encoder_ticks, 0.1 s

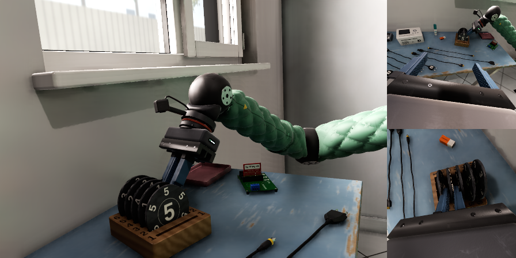R joints 38 61 -22 114 -108 77 8, 778 -417 82, 55 31 -78, 46 -89 -3, 12. L joints 50 28 -23 132 -113 80 6, 654 35 262, 47 -79 -40, -88 -47 -10, 110. Torso joints 483. Camera 863 120 292, -25 -95 -18, -96 27 -7
2480,2743,1800,3342,816,2928,2140,12,2615,2367,1781,3549,757,2955,2116,110,483

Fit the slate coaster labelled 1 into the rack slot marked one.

2479,2743,1800,3343,813,2926,2139,12,2615,2367,1782,3548,757,2955,2116,110,483
